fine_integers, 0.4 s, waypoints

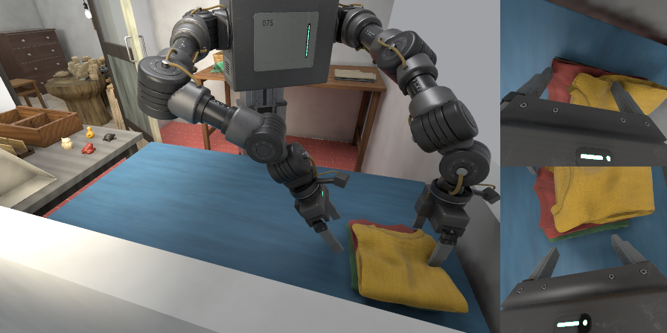R 618 -52 68, 32 51 -80, 87 -50 4, 98. L 700 133 59, 4 -3 -100, 86 -51 5, 109. Base. Camera 976 -359 527, -81 22 -54, 27 96 -1
61789,-5153,6788,-23595,-13847,-8119,9803,70007,13304,5922,26886,15377,274,10856,0,0,0

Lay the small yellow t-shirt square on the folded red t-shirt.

63034,-3289,8554,-24645,-14366,-6309,7392,69967,13388,5716,26919,15411,221,10891,7,0,-1
